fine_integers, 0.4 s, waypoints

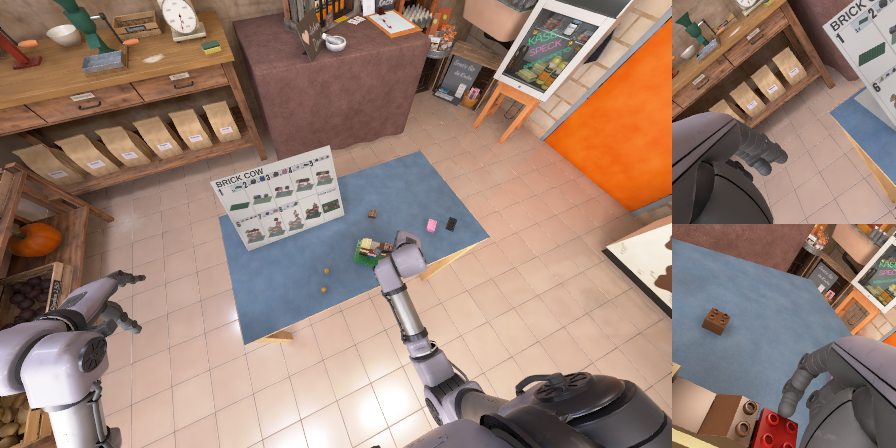R 406 -334 95, 4 3 -100, 68 -73 0, 15, tips 16 25 108, 23 66 109, 5 45 64, -12 42 57, -28 39 53. L 470 364 307, 0 0 -100, -100 0 0, 96, tips 15 12 123, 26 -105 124, 5 -106 125, -16 -106 122, -40 -102 103. Base. Head -23 62. Camera 219 -25 842, 43 -18 -88, -39 -92 0
40624,-33379,9527,-29117,-11404,-701,1503,1559,2505,10825,2258,6559,10949,500,4456,6442,-1168,4215,5723,-2752,3926,5253,47045,36430,30735,22218,-22209,1,9600,1504,1197,12309,2592,-10542,12444,500,-10619,12530,-1612,-10633,12168,-3972,-10202,10319,0,0,0,-3992,10834

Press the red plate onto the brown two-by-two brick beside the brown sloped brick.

40834,-32953,8957,-29114,-11395,-711,0,1646,2774,10701,2259,6154,10794,500,4465,6443,-1157,4222,5721,-2731,3933,5246,47052,36448,30749,22218,-22208,-4,9600,1500,1195,12310,2592,-10541,12444,500,-10617,12530,-1612,-10633,12168,-3972,-10201,10319,-1,-3,0,-3966,10834
